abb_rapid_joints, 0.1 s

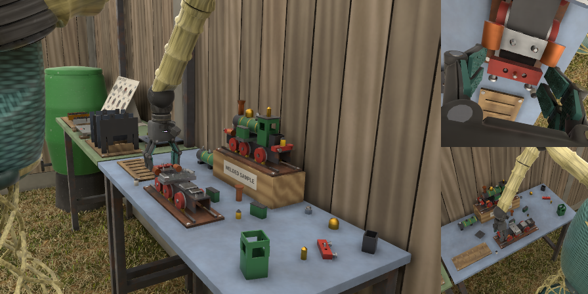R joints 112 -1 36 106 -73 -34 13, 618 84 90, 0 1 -100, -96 29 0, 82. Torso joints 793. Base. Camera -166 -903 484, 71 65 -26, 68 -73 2
MoveAbsJ [112.5,-0.6,36.1,105.7,-73.3,-34.0,12.7], vmax, fine, tool0;
g_MoveTo 81.7;
Set_torso [792.6];
Set_base [0.0,0.0,0.0];

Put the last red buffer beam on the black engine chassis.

MoveAbsJ [113.9,1.1,37.1,107.1,-73.0,-35.2,12.0], vmax, fine, tool0;
